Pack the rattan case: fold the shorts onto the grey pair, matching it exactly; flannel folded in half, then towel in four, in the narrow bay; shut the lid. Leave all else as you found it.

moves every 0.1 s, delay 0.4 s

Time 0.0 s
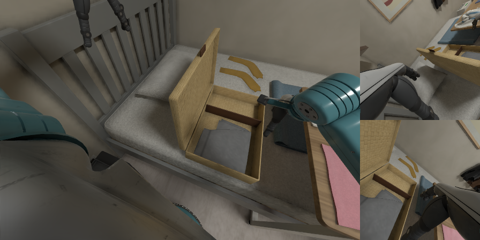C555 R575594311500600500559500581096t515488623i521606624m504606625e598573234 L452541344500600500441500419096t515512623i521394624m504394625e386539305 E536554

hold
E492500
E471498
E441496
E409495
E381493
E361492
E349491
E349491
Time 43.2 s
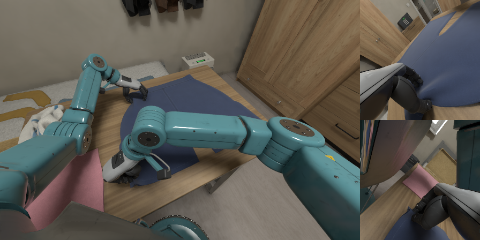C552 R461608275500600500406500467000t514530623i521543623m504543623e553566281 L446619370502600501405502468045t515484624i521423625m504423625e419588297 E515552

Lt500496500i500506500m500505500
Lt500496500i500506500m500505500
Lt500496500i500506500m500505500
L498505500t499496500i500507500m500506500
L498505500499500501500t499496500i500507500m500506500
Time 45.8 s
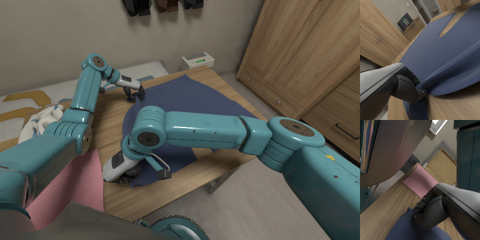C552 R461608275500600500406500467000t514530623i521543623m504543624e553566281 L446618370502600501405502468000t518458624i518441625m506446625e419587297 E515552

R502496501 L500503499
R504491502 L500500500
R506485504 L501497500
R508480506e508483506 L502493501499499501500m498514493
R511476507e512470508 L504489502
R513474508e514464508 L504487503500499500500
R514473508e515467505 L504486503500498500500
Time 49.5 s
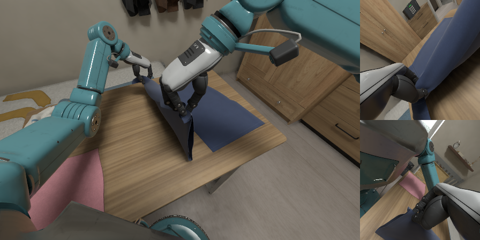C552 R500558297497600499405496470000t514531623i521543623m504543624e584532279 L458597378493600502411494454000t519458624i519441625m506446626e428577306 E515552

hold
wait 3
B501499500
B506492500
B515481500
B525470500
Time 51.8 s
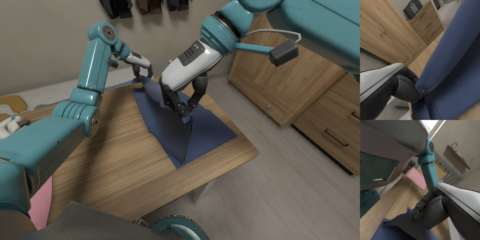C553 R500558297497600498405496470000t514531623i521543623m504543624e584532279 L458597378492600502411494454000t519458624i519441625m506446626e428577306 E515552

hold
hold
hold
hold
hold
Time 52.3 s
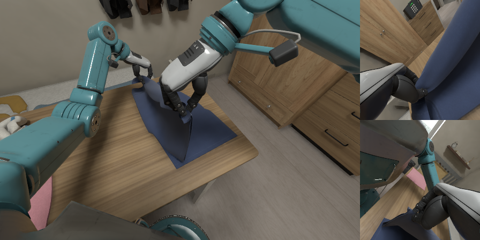C552 R500558297497600499405496470000t514531623i521543623m504543624e584532279 L458597378493600502411494454000t519458624i519441625m506446626e428577306 E515552

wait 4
R497501498
R493502495
R489504492500500501500 L499500499500500501500
R487507490499500502500 L499500499501500502500
R489511491499500503500 L500501500501500504500
R495514495498500504500 L501502501501500505500
R507514502498500504500 L503503501501500506500
R518512509498500504500 L504503502501500506500
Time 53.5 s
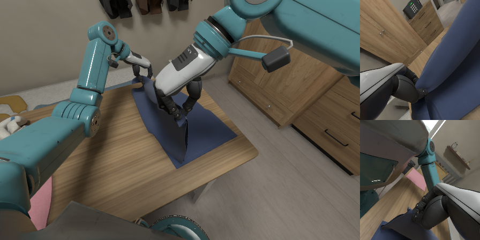C552 R496560295496600498405496470000t514531623i521543623m504543624e583533280 L458597377492600502411493454000t519458624i519441625m506446626e428577306 E515552

R523509512498500504500 L504502503501500506500
R524509513498500504500 L504502503500500505500
R522511512499500504500 L505504502500500505500
R522514512499500504500e515512491 L505504502500500506500
R521515511498500503500 L505504503500500506500
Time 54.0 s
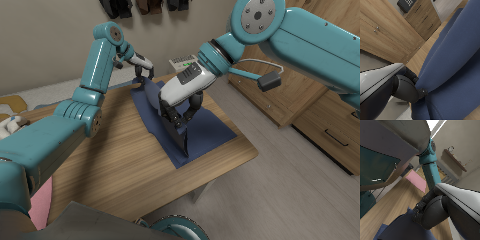C552 R498566295489599495405488470000t514531623i521543623m504543624e586540279 L458598378482598504412486454000t519458624i519442625m506446626e429577306 E515552

R520516511498500503500 L504504503500500506500
R519518510499500503500 L504505503500501506500
R519518511499501503500 L505505503501501505500
R518518510499500503500 L505505503501500505500
R518519510498500503500 L504505503500500506500
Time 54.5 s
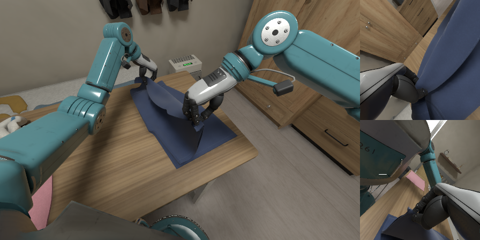C552 R510573301482598492407481470000t514531623i521543623m504543624e594547275 L460600380472596503414477454000t519458624i519442625m506446626e432575308 E515552

R517520510498500503500 L504504503500500506500
R517520510499500503500 L504505503500500506500
R517519510499500503500 L505506502500500506500
R518519509498500504500 L505506502500501505500
R517520509498500504500 L504506503500501505500
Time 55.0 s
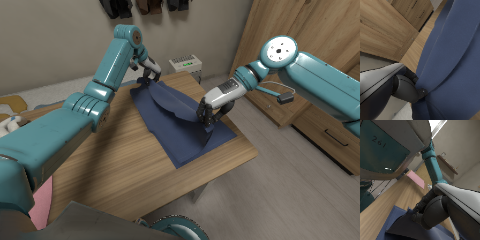C552 R519583307476597489408474471000t514531623i521543623m504543624e598555271 L462603381463593504417468455000t519458624i519442625m506446626e435574309 E515552

R517521510499500504500e501508497 L504506503500501506500
R516521510499500503500 L504507503500501506500
R517521509498501503500 L504507503500501506500
R516521508498500504500 L504507503500501505500
R516521509498500504500 L504507503500501505500
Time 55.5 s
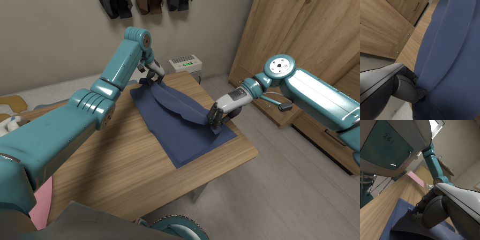C552 R528593312470594487410467472000t514531623i521543623m504543624e599562268 L464606382454589504420460455000t519458624i519442625m506446626e439572310 E515552

R515522509498500504500 L505508503500501506500
R515522509499500503500 L504508503500501506500
R514519508499500503500 L504508503500501506500
R513517506499500503500 L503507503500501506500
R509513504499500502500 L502506502500501505500
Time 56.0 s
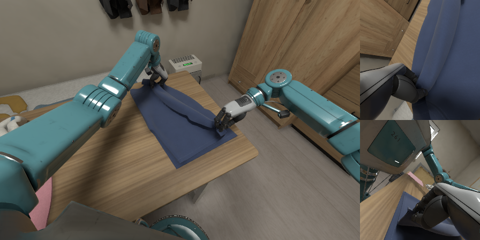C552 R536604316463591483413459473000t514531623i521543623m504543624e597566268 L466609384445583505423452457000t519458624i519442625m506446626e444569311 E515552

R506509503499500501500 L501504501500501503500
R504504502 L500501501
hold
hold
hold
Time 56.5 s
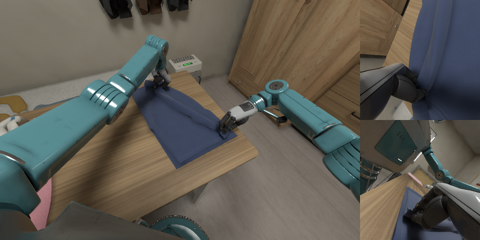C553 R541612319457589482415454474000t514531623i521543623m504544624e591570270 L467613385437578505428445459000t519458624i519442625m506446626e449566311 E515552

hold
Rt505533486i497481489m501491494 Lt501468482m499513493
Rt503521493i499495497m500503499 Lt499483491i501511495m498503497
Rt501495501i501526505m499529504 Lt497513501i501487501m498480501
Rt501474502i501540503m500537502 Lt496534501i501475501m500467500
Rt501467501i500541500m500539499 Lt496540501i502469500m499470500
Rt500476500i499524498m501522498 Lt498530500m499482499
Rt500491499i499511498 Lt500512499i501490499m499492499
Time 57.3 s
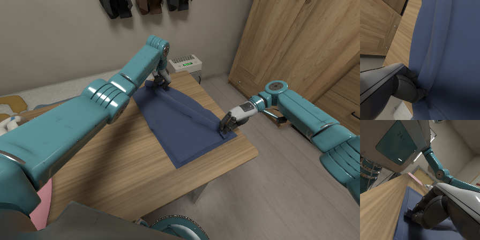C552 R542613320457588481415454474000t514532623i521544624m504546625e590570271 L468613385437577506428444459000t519459624i519442625m506446626e450566311 E515552

Lt500502500i500498500m500497500
hold
hold
hold
hold
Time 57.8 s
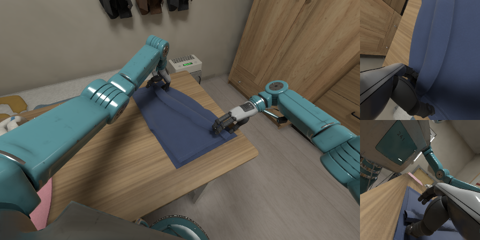C552 R542613320458589481415454474069t515504624i521588625m504589625e590570271 L467612385437577506428444459070t515496624i521410625m504412625e450566311 E515552

hold
Li501500501
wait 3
R501499501 L501500500
R503498502 L503499500i500499499
R505496502 L505497500
R506495502 L506495500
R508493502 L507494500
R508492502 L507493499
R507490502500502499500 L507491499501499498500
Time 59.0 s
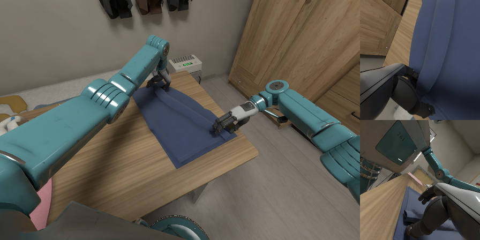C552 R543613320458589481415454474070t515504624i521590625m504589626e590569271 L468612385437577506428444459069t515496625i521411626m504411626e450566311 E515552

R506489502500504497500 L506490499502499496500
R506488501500505495500 L505490499502498495500
R505488501500506494500e517491493 L505490498502498495500
R504488500500506494500e517490493 L505490498502497494500
R504488500500506494500 L504490498502497494500
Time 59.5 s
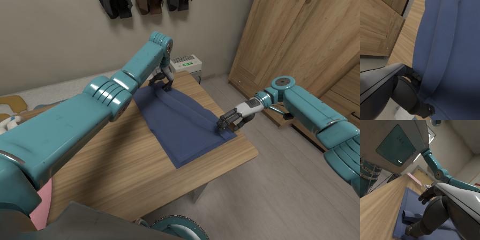C553 R546609321458589482415454475070t515504624i521590625m504589626e591567271 L471609385438578506428445458070t515496625i521410625m504411626e452564312 E515552

R503488500500506494500 L503490498502498494500
R503488499500505495500 L503490498502498495500
R502488499500505495500 L502490498502497495500
R502487499500505495500 L502490498502498495500
R500488499500505495500 L501490498502498495500
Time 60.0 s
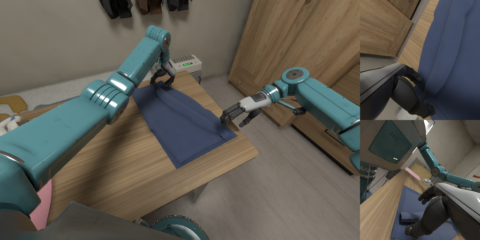C552 R549603322466593486408463484070t515504624i521590625m504589626e599563268 L474604384445583507425454453070t515496625i521410625m504411626e449567311 E515552

R500490499500504496500 L501492497502498496500
R500493499500503497500 L500494498
R501495499 L500496499501499498500
R501498500500501499500
R500499500
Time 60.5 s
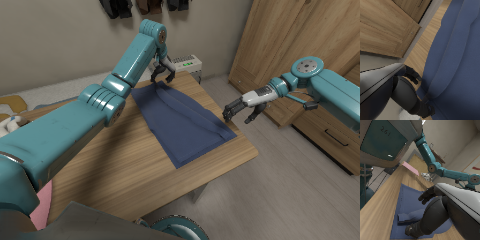C552 R551597321474596489404473493070t515504624i521590625m504589626e605559265 L476599383453588508422463449070t515496625i521410625m504411626e446569311 E515552

hold
hold
R501499501500501500500 L496500500
R502498501500502500500 L491500500499500500500
R504497501500503499500 L484500501
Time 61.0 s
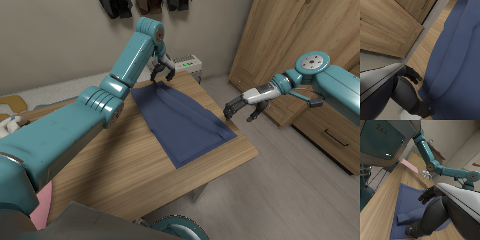C552 R551594321476597489403476496070t515504624i521590625m504589626e606558264 L476597383456589509422467447070t515496625i521410625m504411626e445570310 E515552

R506496501500504498500 L480500501499501499500
R508495501500505498500 L475500501498501499500
R509494501500506498500 L473500502
R511492502501507497500 L472500502498500499500
R512491503501508497500 L472501502498501499500
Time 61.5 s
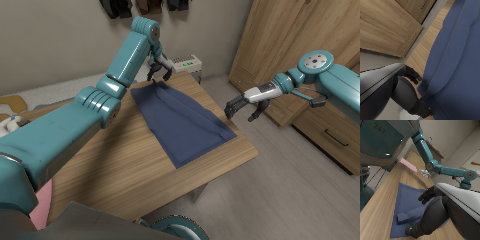C552 R552593322477597490403477499070t515504624i521590625m504589626e607557263 L471597383456589508422466447070t515496625i521410625m504411626e443570310 E515552

R515490503500510496500 L473504503498501499500
R516490503500511496500e511488490 L477509504498500499500
R514490503500509496500 L484517504
R511492502500508497500 L490523502499500500500
R511493502500508497500 L494527501
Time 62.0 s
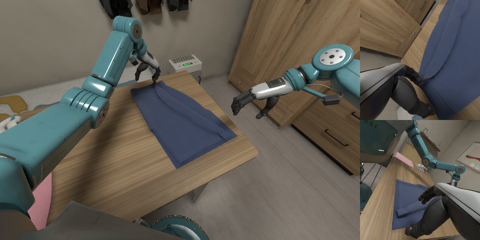C552 R558590323481598494402481511070t515504624i521590625m504589626e611555260 L457597384458590506421466450070t515496625i521410625m504411626e435571310 E515552

R512492502500508497500 L498526501
R511492502501507497500 L509519503
R511493502501507498500 L521511504
R511493502500507498500 L528503504
R510493502500507497500 L529501503
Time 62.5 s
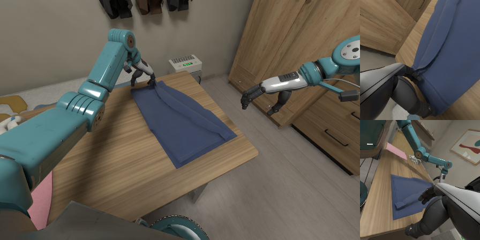C553 R565585324486599496404488527070t515504624i521590625m504589626e615550256 L451608385458591504420466450070t515496625i521410625m504411626e431573309 E515552

R509494502500506497500 L529500503
R509494502500506498500 L528500501
R509494502500506498500 L528499498500500499500
R509493502500506498500 L528499495498499498500
R508494502500505498500 L525500490497499498500
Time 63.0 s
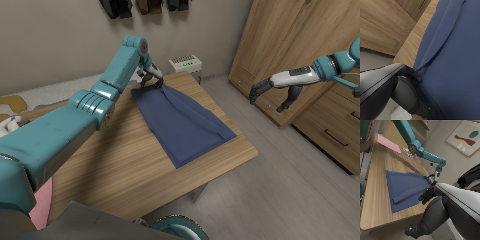C552 R570581325491600498408492539070t515504624i521590625m504589626e618547253 L462612387458591504420466450070t515496625i521410625m504411626e438572310 E515552

R508494502500505498500 L522500485496498498500
R507495501500505498500 L520501481496498498500
R506496501501505498500 L520500481496498497500
R506497501501504498500 L521500481497499497500
R506496501500503498500 L521500481497498498500
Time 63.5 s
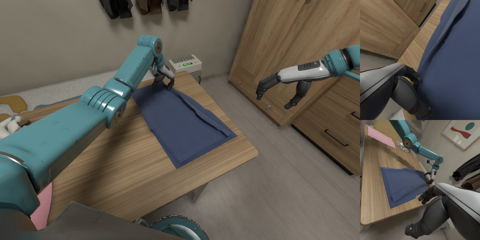C552 R575578327494600499412495548070t515504624i521590625m504589626e619545251 L476612384460592501420466450070t515496625i521410625m504411626e447570310 E515552

R505496501500503499500 L521501481497498498500
R504496502500503499500 L521500482497498498500e505506496
R504497501500502499500 L521500482497498498500e502504498
R504498501500502499500 L520500482497497499500e500503499
R503498501500502499500 L521500481497497498500e500503499
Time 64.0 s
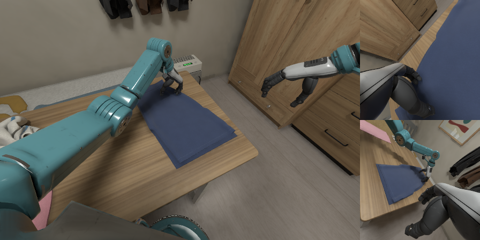C552 R578576327498600500416498554070t515504624i521590625m504589626e620543250 L487612374464593494421466449070t515496625i521410625m504411626e450575307 E515552

R502498500500502499500 L521500481497498498500e500502499
R501499500500502499500 L521500481e501501499
L521500481499499499500e501500499
L521500481499499499500e501500500
L521500481e502499500
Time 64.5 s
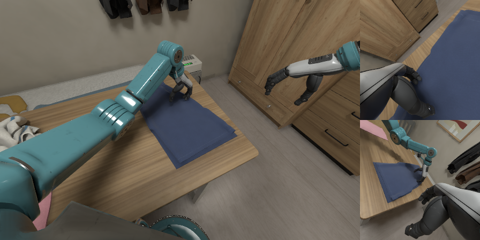C553 R580574328499600500418499558070t515504624i521590625m504589626e620542249 L498612364467594488422466447070t515496625i521410625m504411626e452578306 E515552

L521500481e504499500
L521499481e506499499
L521500481e507499499
L521499481e506498500
L519495482e506497501
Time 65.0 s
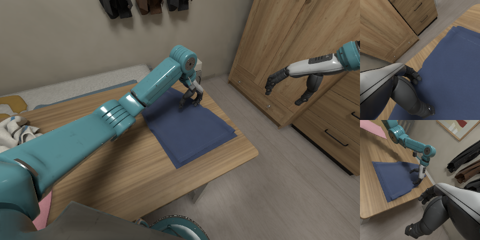C553 R581575328500600500419500559070t515504624i521590625m504589626e621542249 L509612354468594486422466447070t515496625i521410625m504411626e452578305 E515552

L515489483e505494503
L510482487e502488506
L505476492e499482509
L503475496e498480510
R500500500 L501478498e498480510
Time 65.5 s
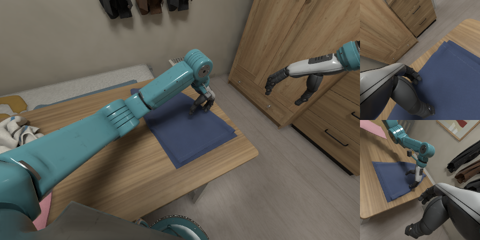C552 R581575328500600500419500559070t515504624i521590625m504589626e621542249 L520611344469594486422466447070t515496625i521410625m504411626e455577305 E515552

L500484499e498484507
L500489500e498488505
L500494500
hold
hold
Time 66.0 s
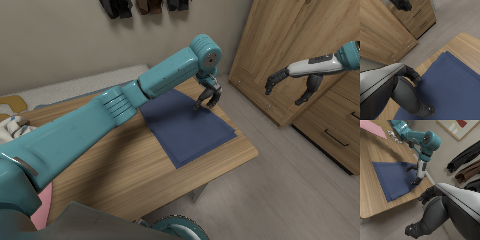C553 R581575328500600500419500559070t515504624i521590625m504589626e621542249 L522599341469594486422466447070t515496625i521410625m504411626e455569309 E515552

hold
hold
R501501500500503500500t500498500i500502500m500503500 L496496500501500499500e492497503
R501502500500506500500t500495500i500505500m500505500 L490490499501499497500e482494506
R502503499500509500500e505497492 L481484498502498495500e473495505
R504504499500511500500 L475480497503498494500
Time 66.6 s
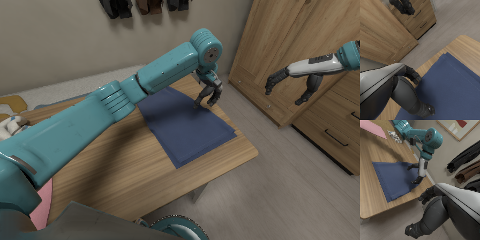C552 R581574328500600500419500559070t515504624i521590625m504589626e621542249 L522597341469594486422466447070t515496625i521410625m504411626e454566311 E515552

R505504498500514500500 L470476496504497493500
R506506498500516500500 L466474495504497492500
R507506499500517500500 L463474494504497491500
R508505499500518500500 L462476494504497491500
R508504498500518500500 L461479493504497491500
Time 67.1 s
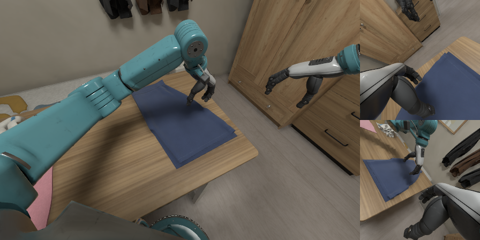C552 R582576327500600500428500570080t515499624i521594625m504594626e622541247 L514590340476597490421475444070t515496625i521410625m504411626e444564313 E515552

R509504498500517500500 L461481492504497491500
R509504499500517500500 L460484492503496493500
R509504499500517500500 L459487492502495495500
R510503499500517500500 L458489490501494497500
R511503498500516500500 L457490488500493499500
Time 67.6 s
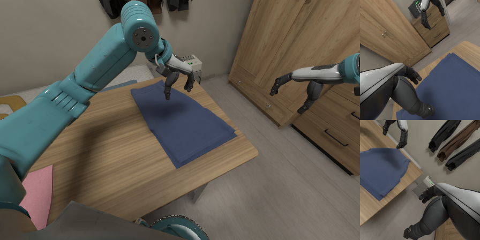C552 R586579326500600500454500589080t515499624i521594625m504594626e625541241 L495578337493600497422493438070t515496625i521410625m504411626e422566310 E515552

R513503498500516500500e503496493 L457491487499493500500
R513503498500516500500 L458491487499493501500
R513502499500515500500 L458492485499494501500
R513502499500515500500 L457493484499494500500
R513502499500515499500 L457495483499493500500
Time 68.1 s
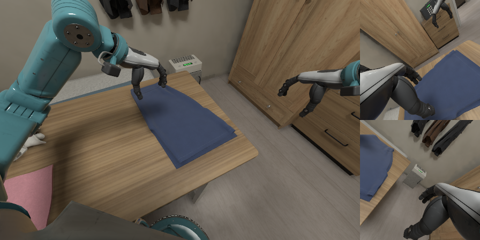C552 R591580326499600500482500598080t515499624i521594625m504594626e627541237 L474571332500600501428501430070t515496625i521410625m504411626e401565301 E515552

R513502498500514499500 L458496483499493500500e459472451
R511502499500511500500 L467498486500495501500e467471455
R509501499500509500500 L476498489500497501500e482487469
R508501500500507500500 L481499491500498500500
R506500500500506500500 L481500492499497500500
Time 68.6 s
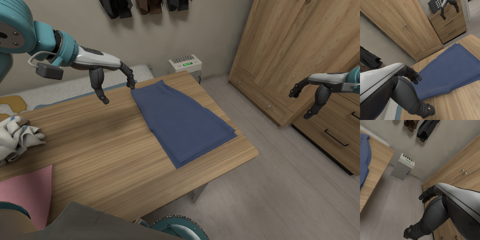C552 R598581325500600500510500600080t515499624i521594625m504594626e627540235 L452567323501600500437500422070t515496625i521410625m504411626e380558284 E515552

R505501500500505500500 L483500493
R503500500500503500500 L490500497
L496500499500499501500
hold
hold
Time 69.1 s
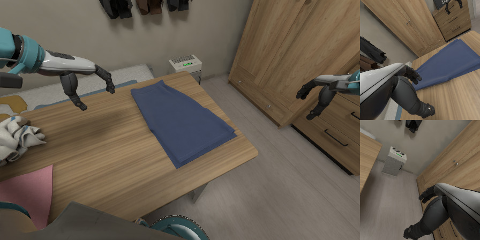C552 R602582325500600500524500597080t515499624i521594625m504594626e628540235 L440567318500600500442500419070t515496625i521410625m504411626e372557269 E515552

L500500500500500500500
hold
B500500502
B500500508
B500499518
B500498529
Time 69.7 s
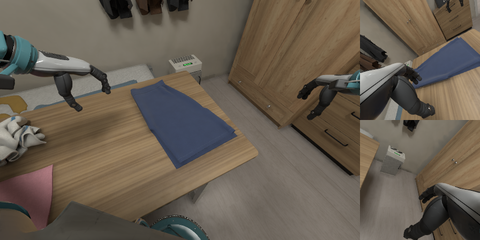C552 R603582325500600500526500597080t515499624i521594625m504594626e628540235 L438567317500600500443500418070t515496625i521410625m504411626e372560269 E515552

B500498540
B500497548
B501496556
B501496563
B501496569
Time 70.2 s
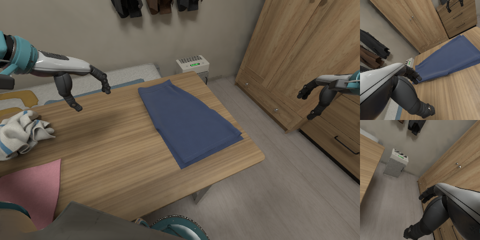C552 R603582325499600500526500597080t515499624i521594625m504594626e628540233 L438567317500600500443500418070t515496625i521410625m504411626e373561271 E515552

B501495574
B501495577
B501495579
B501495579
B501495579
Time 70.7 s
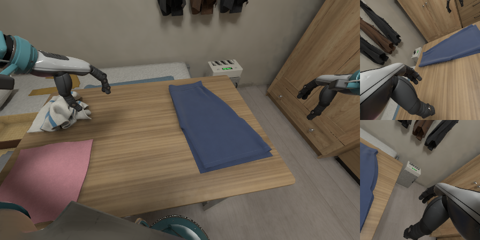C553 R603582325499600500526500597080t515499624i521594625m504594626e628540231 L438567317500600500443500418070t515496625i521410625m504411626e374561272 E515552

B501495577
B501496573
B501496567
B501496561
B500496554
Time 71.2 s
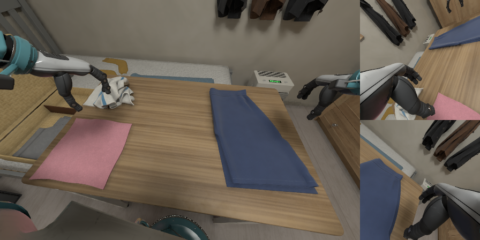C552 R603582325499600500526500597080t515499624i521594625m504594626e628540231 L438567317500600500443500418070t515496625i521410625m504411626e374561272 E515552

B500497546
B500498537
B501499527
B501499517
hold
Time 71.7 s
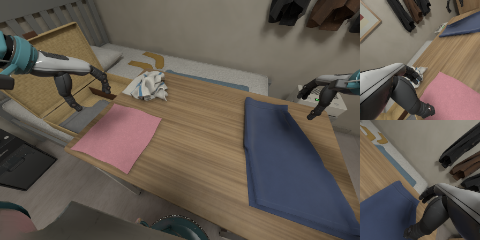C553 R603582325500600500526500597080t515499624i521594625m504594626e628540232 L438567317500600500443500418070t515496625i521410625m504411626e374561271 E515552

hold
hold
hold
hold
E492500
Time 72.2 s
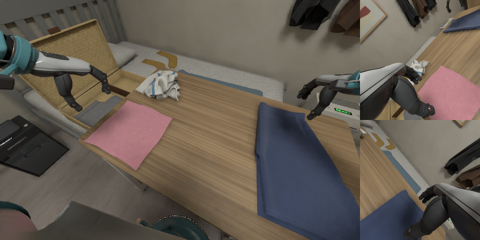C552 R603582325500600500526500597080t515499624i521594625m504594626e628540235 L438567317500600500443500418070t515496625i521410625m504411626e372561269 E515552

E468498
E435496
E406494
E393494
E399494
E424496
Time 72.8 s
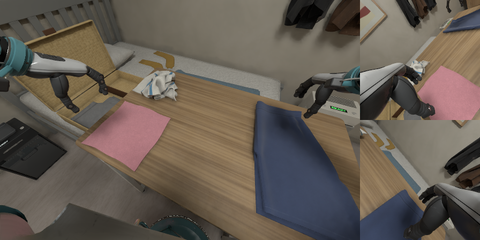C552 R599582329500600500522500598080t515499624i521594625m504594626e627540240 L434567315500600500446500416070t515496625i521410625m504411626e371561264 E513552

hold
hold
hold
hold
hold
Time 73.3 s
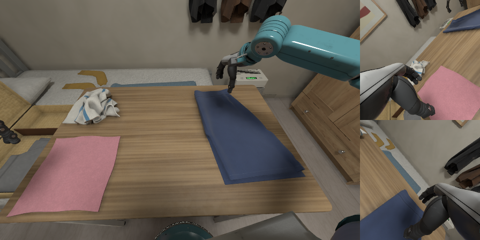C551 R538583364499600500472500596080t515499624i521594625m504594626e606541300 L401568273500600500493500400070t515496625i521410625m504411626e370561198 E484550

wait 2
R501503504
R502507510500501500500
R503512516500503500500
R503515520500503500500
R504520523500504500500
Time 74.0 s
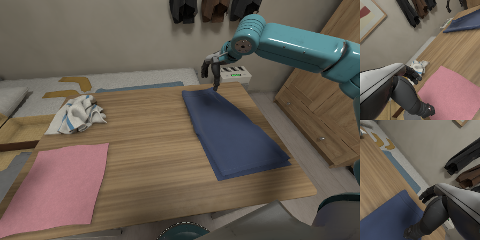C551 R529583367499600500466500594080t515499624i521594625m504594626e601541307 L398568266500600500500500400070t515496625i521410625m504411626e372561189 E480550

R505525525500504500500
R505528524501505500500
R504530522501505499500
R503532519501504499500
R503533516501504500500
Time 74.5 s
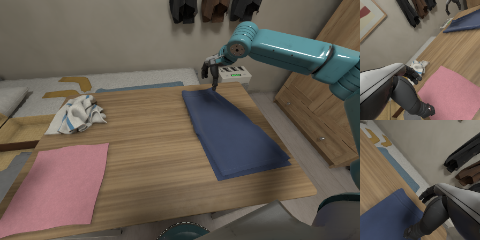C551 R531589375499600499470500595080t515499624i521594625m504594626e598544309 L398568266500600500500500400070t515496625i521410625m504411626e372561189 E480550

R502531512e490511504
R502527509e492508503
R501521505500500500500
R501516503
R500508501
